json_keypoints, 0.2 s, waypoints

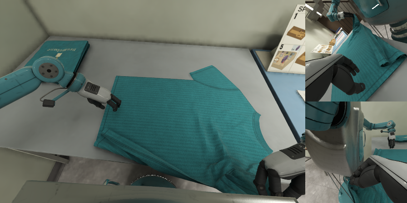R 147 -259 150, -71 5 -70, 13 99 -7, 0, tips 14 40 125, 21 46 124, 5 50 126. L 416 195 58, 9 -4 -100, 6 100 -3, 35, tips 15 -22 124, 21 -72 125, 4 -72 125. Base. Head 3 56. Camera 162 4 493, 56 3 -83, 5 -100 0
{"right": {"points": [232.4, -264.5, 234.0, 145.8, -268.7, 150.4, 148.5, -248.9, 149.0], "thumb": [14.0, 39.9, 125.1], "index": [21.1, 46.2, 124.2], "middle": [4.8, 50.1, 126.3]}, "left": {"points": [405.7, 199.9, 177.8, 417.6, 222.7, 57.4, 414.5, 167.8, 59.3], "thumb": [14.9, -21.7, 124.2], "index": [21.0, -72.0, 125.4], "middle": [4.5, -71.6, 125.2]}, "base": [0.0, 0.0, 0.000], "head": [0.055, 0.978]}

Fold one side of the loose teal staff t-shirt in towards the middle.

{"right": {"points": [239.1, -264.5, 237.3, 154.0, -269.3, 152.2, 156.7, -249.6, 150.7], "thumb": [19.8, 78.1, 104.9], "index": [17.6, 24.7, 111.8], "middle": [5.0, 35.7, 118.0]}, "left": {"points": [392.5, 199.2, 170.9, 402.3, 222.0, 50.3, 399.3, 166.9, 52.3], "thumb": [15.1, -22.0, 124.3], "index": [21.0, -71.6, 125.3], "middle": [4.5, -71.2, 125.2]}, "base": [0.2, -0.1, 0.000], "head": [0.057, 0.977]}
